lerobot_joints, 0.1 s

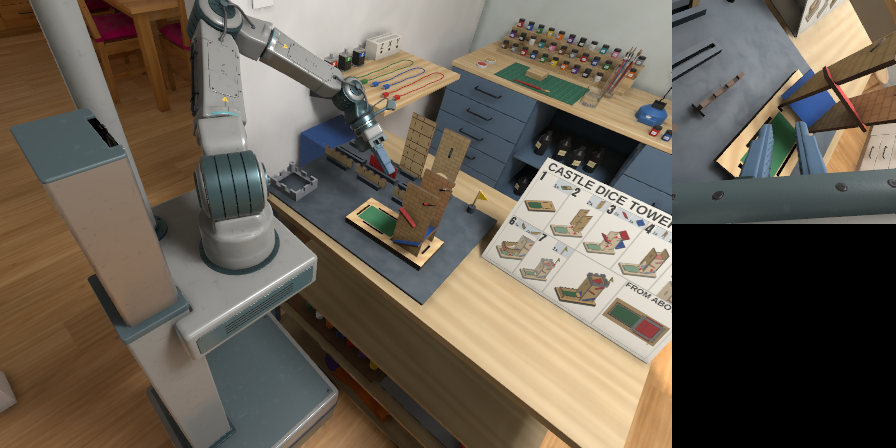R joints -67 63 -68 115 13 40 31, 510 -20 157, 7 -74 -67, -50 -61 62, 22. Torso joints 559. Base. Camera -187 -489 754, 52 48 -71, 73 -67 9
{"j1.pos": -67.4, "j2.pos": 63.5, "j3.pos": -68.2, "j4.pos": 114.7, "j5.pos": 13.5, "j6.pos": 39.7, "j7.pos": 30.7, "grip.pos": 20, "t1.pos": 558.9, "forward.pos": 0.0, "left.pos": 0.0, "turn_left.pos": 0.0}

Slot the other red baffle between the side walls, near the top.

{"j1.pos": -64.4, "j2.pos": 65.0, "j3.pos": -67.5, "j4.pos": 108.1, "j5.pos": 22.5, "j6.pos": 44.0, "j7.pos": 42.1, "grip.pos": 20, "t1.pos": 558.9, "forward.pos": 0.1, "left.pos": 0.0, "turn_left.pos": 0.0}
